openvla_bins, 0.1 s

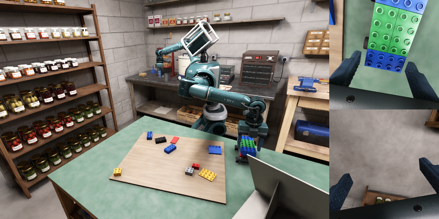R -37 -329 1644, 5 91 41, -13 42 -90, 110. L 387 171 788, 4 91 41, 95 9 -29, 73. Base. Camera 597, -5 -91 -41

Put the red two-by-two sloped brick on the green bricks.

128 128 128 128 128 128 255 119 125 126 129 129 129 96 128 128 128
